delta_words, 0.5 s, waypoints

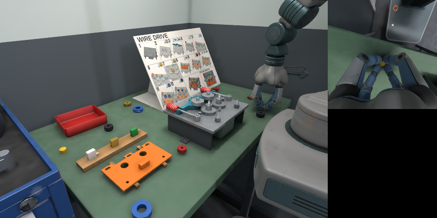R 380 345 699, 0 100 0, -96 0 -29, 12, tips 0 -15 157, 15 0 157, 0 16 157, -16 0 157. Base. Camera 364, -1 45 89, 100 1 0

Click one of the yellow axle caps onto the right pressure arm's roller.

R left 19 up 35 near 6 cw 1 close 12t500511494i484500491m500483490r517500491 B500500500
